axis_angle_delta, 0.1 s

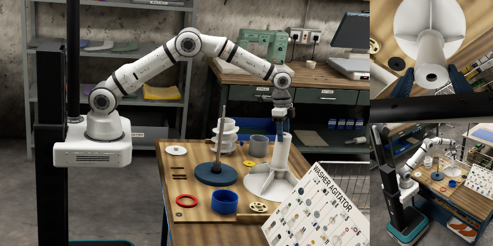R 748 -180 235, 16 -12 -98, 62 78 1, 59. Base. Camera 88 -1752 917, 16 91 -37, 99 -13 9

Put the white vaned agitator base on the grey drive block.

position: 0.0 0.0 0.2; gripper: 4.3
base: 0.0 0.0 0.0
